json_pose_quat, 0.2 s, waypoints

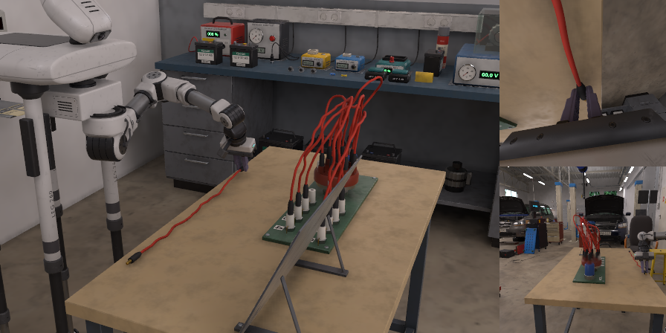R 544 335 854, -2 40 -92, -100 -4 0, 14. Base. Camera 1331 -1377 1566, -38 86 -35, 91 41 0
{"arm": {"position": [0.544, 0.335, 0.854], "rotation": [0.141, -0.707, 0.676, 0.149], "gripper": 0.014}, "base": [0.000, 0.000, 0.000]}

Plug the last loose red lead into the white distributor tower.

{"arm": {"position": [0.556, 0.332, 0.871], "rotation": [0.092, -0.741, 0.658, 0.094], "gripper": 0.000}}
